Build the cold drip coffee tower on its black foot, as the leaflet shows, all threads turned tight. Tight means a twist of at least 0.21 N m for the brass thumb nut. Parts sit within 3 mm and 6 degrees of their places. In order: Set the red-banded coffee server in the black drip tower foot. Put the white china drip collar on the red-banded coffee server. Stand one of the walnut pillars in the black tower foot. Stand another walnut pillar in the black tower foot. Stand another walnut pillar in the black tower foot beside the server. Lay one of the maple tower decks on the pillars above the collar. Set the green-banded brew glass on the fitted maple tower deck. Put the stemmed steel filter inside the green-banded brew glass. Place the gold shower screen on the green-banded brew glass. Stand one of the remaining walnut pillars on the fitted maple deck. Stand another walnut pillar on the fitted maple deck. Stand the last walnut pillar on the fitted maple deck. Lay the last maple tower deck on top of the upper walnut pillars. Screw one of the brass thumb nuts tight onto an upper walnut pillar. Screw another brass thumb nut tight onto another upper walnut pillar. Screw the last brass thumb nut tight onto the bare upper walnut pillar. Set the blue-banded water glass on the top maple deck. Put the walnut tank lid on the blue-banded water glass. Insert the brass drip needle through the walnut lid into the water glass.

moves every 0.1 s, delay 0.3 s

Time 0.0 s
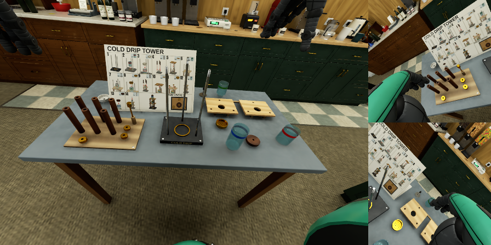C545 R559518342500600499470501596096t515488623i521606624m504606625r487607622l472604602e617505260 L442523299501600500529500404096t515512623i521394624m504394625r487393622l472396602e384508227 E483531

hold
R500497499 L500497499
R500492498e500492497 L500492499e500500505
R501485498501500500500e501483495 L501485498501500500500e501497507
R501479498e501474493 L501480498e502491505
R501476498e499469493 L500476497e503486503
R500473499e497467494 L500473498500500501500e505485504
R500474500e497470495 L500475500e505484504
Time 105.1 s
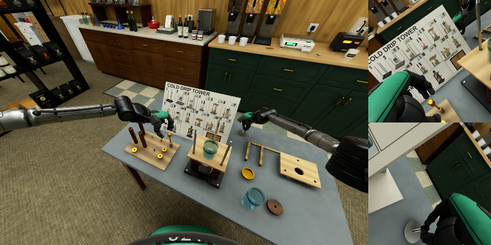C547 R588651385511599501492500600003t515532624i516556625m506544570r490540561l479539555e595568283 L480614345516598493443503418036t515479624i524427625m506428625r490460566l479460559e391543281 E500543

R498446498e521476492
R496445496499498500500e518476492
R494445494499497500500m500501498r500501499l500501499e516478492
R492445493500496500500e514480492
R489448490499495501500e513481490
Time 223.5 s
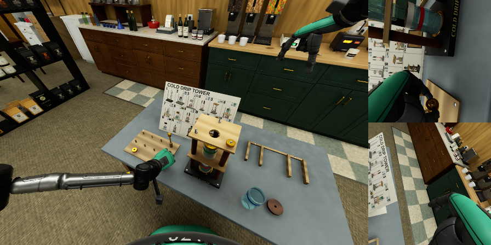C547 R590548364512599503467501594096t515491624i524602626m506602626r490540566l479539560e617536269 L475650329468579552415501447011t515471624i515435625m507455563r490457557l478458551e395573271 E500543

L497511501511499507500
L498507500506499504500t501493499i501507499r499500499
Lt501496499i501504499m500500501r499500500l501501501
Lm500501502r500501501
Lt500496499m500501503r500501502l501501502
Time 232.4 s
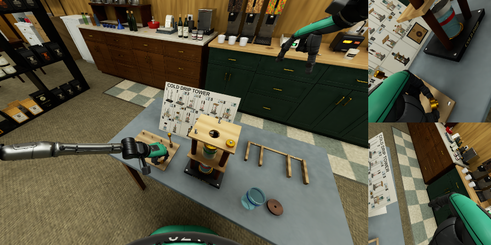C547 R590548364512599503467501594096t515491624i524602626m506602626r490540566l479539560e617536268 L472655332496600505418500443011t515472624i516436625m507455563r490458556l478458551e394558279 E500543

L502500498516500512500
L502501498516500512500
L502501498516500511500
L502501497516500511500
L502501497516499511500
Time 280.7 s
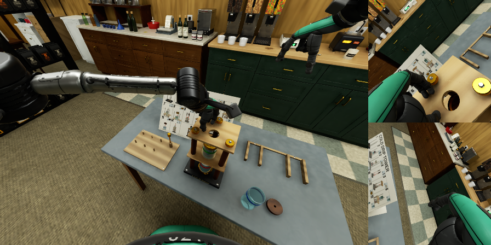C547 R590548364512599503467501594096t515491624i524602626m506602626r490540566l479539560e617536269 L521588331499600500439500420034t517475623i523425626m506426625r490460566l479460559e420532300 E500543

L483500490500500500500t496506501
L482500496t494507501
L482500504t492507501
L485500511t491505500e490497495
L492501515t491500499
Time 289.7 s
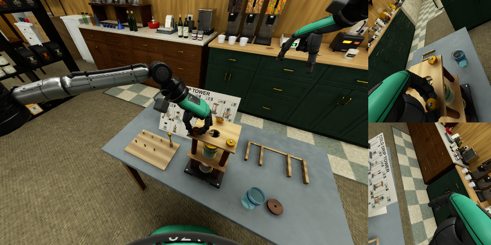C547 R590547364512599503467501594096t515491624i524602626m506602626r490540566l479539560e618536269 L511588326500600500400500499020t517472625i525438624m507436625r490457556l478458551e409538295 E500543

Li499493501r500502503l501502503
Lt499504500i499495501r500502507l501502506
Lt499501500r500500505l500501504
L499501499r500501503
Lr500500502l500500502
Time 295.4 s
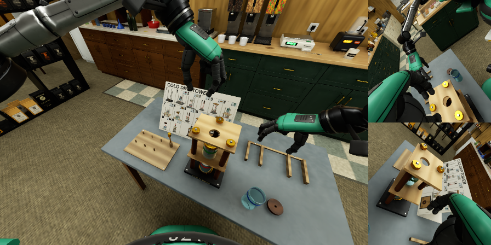C547 R572595311502600503420500560076t515503625i523594626m506594626r490540565l479539558e627529223 L511545325501600500406501533036t516479624i524427625m506428626r490459564l479461558e418522298 E500543

R489540466498489501500 L483514523500482500500
R492537475499492501500 L480525526500482500500e482507493
R495531485499495500500 L479531528500483500500e481509492
R498518493 L478534528500483500500e483511493
L478535528500482500500e486510494
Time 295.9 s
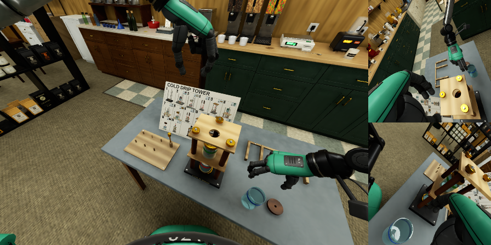C547 R566616290499600501409499541084t515497624i523596626m506596625r490540566l479539559e627527219 L505539332501600500400501500036t515479624i524427625m506428626r490460566l478461559e412518294 E500543

L478535528501482500500
L478534528501482500500
L478533528500483500500
L479534528500483500500
L480536526501482500500
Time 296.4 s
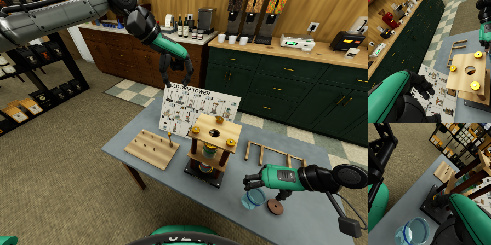C547 R564624286499600500407499537084t515497624i523596626m506596625r490540566l479539559e627529222 L493557348501600500406501467036t515479624i524427625m506428626r490460566l478461559e404523291 E500543

L482536523501482501500e496507498
R499500500 L488532515501485500500e498504499
L494525508501489500500
L498513503
hold
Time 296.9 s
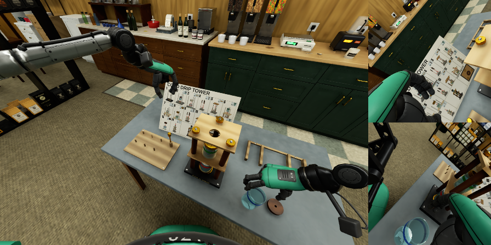C547 R564623286499600500407499537084t515497624i523596626m506596625r490540566l479539559e627529221 L482576362501600500421501438036t515479624i524427625m506428626r490460566l478461559e401529289 E500543

L500500500500500500500
hold
R500501500
R500511501 L500499500
R501522501501500501500
R501526501
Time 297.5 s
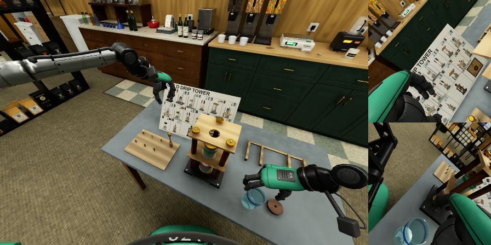C547 R564624286499600500407499537084t515497624i523596626m506596625r490540566l479539559e627530222 L481584365501600501428501431036t515479624i524427625m506428626r490460566l478461559e401531290 E500543

R500525500
R500515500
hold
hold
hold
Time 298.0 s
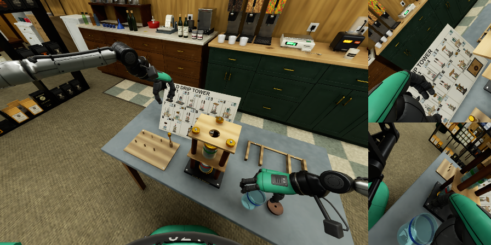C547 R564634286498600500407498537084t515497624i523596626m506596625r490540566l479539559e628534227 L481583365501600501428501431036t515479624i524427625m506428626r490460566l478461559e401531289 E500543

R500500500t500505500i500496500m500495500
R500501500500500499500t500511500i500490500m500489500
R500502499t500511500i500489500m500488500
Rt500511500i500490500m500488500
Rt500511500i500490500m500488500
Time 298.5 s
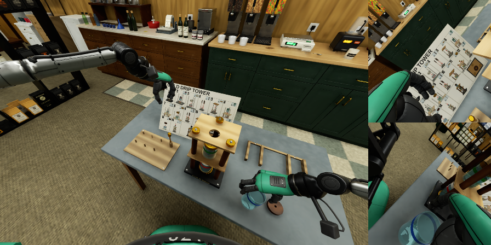C547 R564636286498600501407498537082t515498625i523595626m506595625r490540566l479539559e628535228 L481583365501600501428501431036t515479624i524427625m506428626r490460566l478461559e401531290 E500543

R500500500t500510500i500490500m500495500
Rt500497500i500495500m500500499
Rt500503499i500499499m500497499
Rt501513498i499496499m500493498r500501498l500500498
Rt502523497i499493499m500490498r500500497l501500497
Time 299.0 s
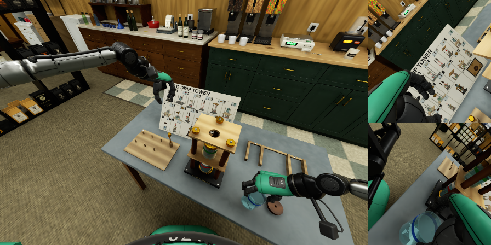C547 R564636286499600501407499537053t515512625i524580626m506580626r490540566l479539559e628535228 L481583365501600501428501431036t515479624i524427625m506428626r490460566l478461559e401531290 E500543

R500492500t501522497i499491499m500489498
R500478500t501522497i499488499m500487498r500500497l501501497
R499463500r500500497
R498452500m500487497l500500498
R498446501t501523496i499489498r499500497l500500498
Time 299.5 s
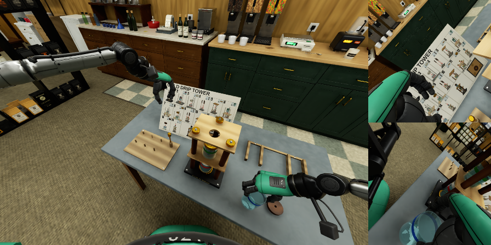C547 R564635286499600501407499537051t516513624i524579625m506579625r491540563l479539557e628534228 L481583365501600501428501431036t515479624i524427625m506428626r490460566l478461559e401531289 E500543

R498445502499500500500e494487475
R497446503r500501497l500501498e494493478
R496446505
R494447508
R492446510r499501499l500501499
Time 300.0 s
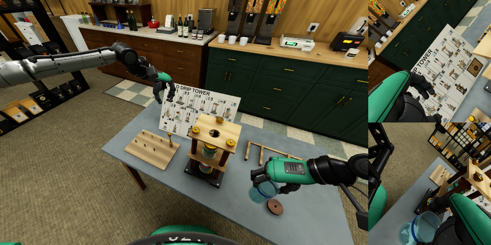C547 R564610287500600501407499537051t515513624i524578625m506578626r490540559l479540553e626525216 L481583365501600501428501431036t515479624i524427625m506428626r490460566l478461559e401531290 E500543

R489447510
R485449511500501500500
R482453516i499490499r500501499
R478456521500501500500
R474459525500502500500
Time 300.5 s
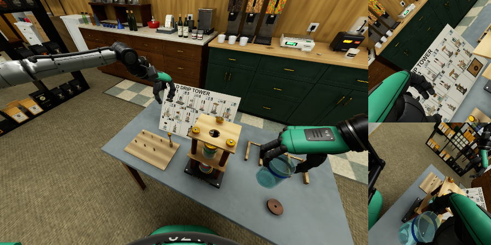C547 R560581291500600500407500537051t515513624i524578625m506578625r490542557l478542552e625525212 L481583365501600501428501431036t515479624i524427625m506428626r490460566l478461559e401531290 E500543

R472460527
R472461527500501501500
R472461526500501501500e485510567
R471460525500502500500
R471460525
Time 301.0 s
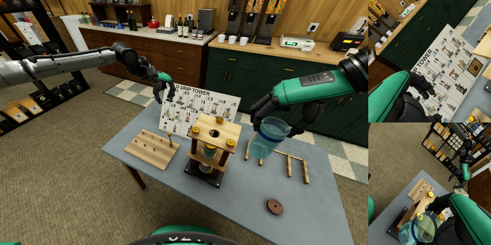C547 R548558302501600500408501539051t515513624i524578626m506578625r490542556l478542551e627534238 L481583365501600501428501431036t515479625i524427625m506428626r490460566l478461559e401531290 E500543

R472468525500501500500
R473480525501501500500
R477500521501501500500
R483524516
R489541510
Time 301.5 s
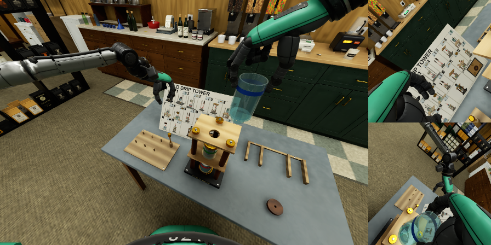C547 R533538316501600500409501541051t515513624i524578626m506578625r490542556l478542551e615535272 L481584365501600501428501431036t515479624i524427625m506428626r490460566l478461559e401531290 E500543

R494550505
R498548502e510515487
R499540500500501501500
R499526499
R500511500
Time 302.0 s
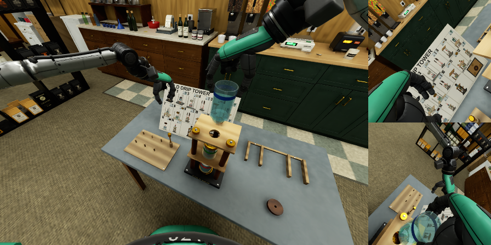C547 R525552324501600500409501542051t515513624i524578626m506578625r490542556l478542551e611541277 L481584365501600501428501431036t515479624i524427625m506428626r490460566l478461559e401531290 E500543

R500501500
hold
hold
R500499498501500500500
R501500497
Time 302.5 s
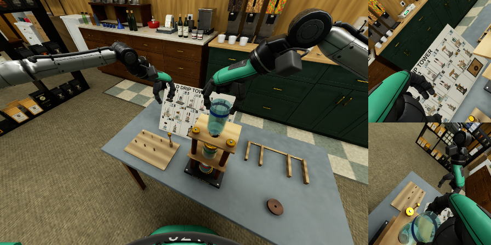C547 R524564324500600500410500543051t515513624i524578626m506578625r490542556l478542551e614544273 L481583365501600501428501431036t515479624i524427625m506428626r490460566l478461559e401531289 E500543

R501501497501500499500
R500503498
R500504499
R500505500
R500504500
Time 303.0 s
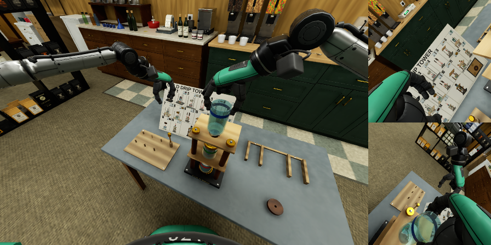C547 R525564324500600501410500543051t515513624i524578626m506578625r490542556l478542551e614544273 L481583365501600501428501431036t515479625i524427625m506428626r490460566l478461559e401531290 E500543

R500504500
R500504499
R500504499
R500504500
R500505500
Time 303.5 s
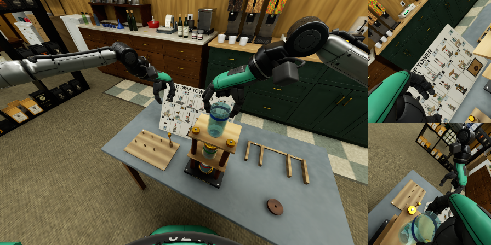C547 R525567324501600501410500543051t515513624i524578626m506578625r490542556l478542551e615545272 L481583365501600501428501431036t515479624i524427625m506428626r490460566l478461559e401531289 E500543

R500505500
R500504500
R500502500
hold
R500500499
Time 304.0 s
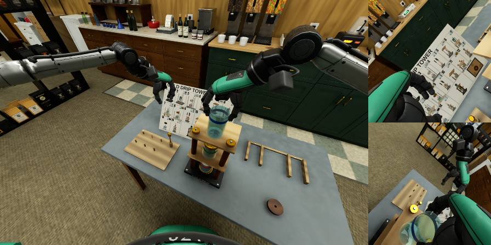C547 R525570323501600501410500543051t515513624i524578626m506578625r490542556l478542551e615546271 L481583365501600501428501431036t515479624i524427625m506428626r490460566l478461559e401531289 E500543

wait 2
Rt501512499i499495499m500493498
R500499500t501500500i500499500m500499500
Rt500499500i500501500m500501500
R500496500t500499500i500502500m500502500
R500485500t500499500i500502500m500502500
R500472499t500498500i500503500m500503500
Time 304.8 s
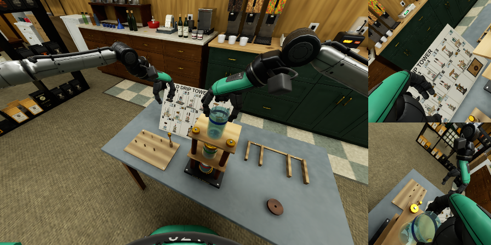C547 R525570323501600501410500543052t515512624i524579625m506579625r490542556l478542551e615546271 L481583365501600501428501431036t515479624i524427625m506428626r490460566l478461559e401531290 E500543

R503460498t499492500i500508500m500508500r500500503l500499501
R506453496t499488500i500513500m500513500r500499504l501497503
R515460491t500489500i500513500m500513500r500497504l501498505
R524475485499499500500r500499505l500499503
R533496480t500498500l500500502e522494465
